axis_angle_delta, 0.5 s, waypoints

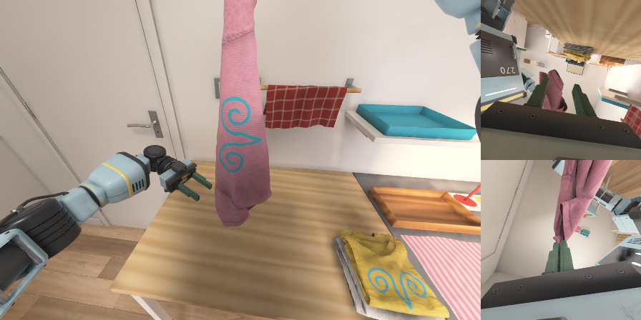R 484 38 678, -17 91 -38, -76 -37 -53, 2. L 542 180 187, -39 -89 -22, 92 -40 0, 47. Base. Head 8 35. Camera 185 12 565, 81 11 -57, 14 -99 0

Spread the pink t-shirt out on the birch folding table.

right position: -1.9 -0.6 0.0; rotation: -0.22 -0.03 0.98 7.0; gripper: 0.0
left position: -1.8 -1.3 0.0; rotation: 0.08 0.01 -1.00 5.4
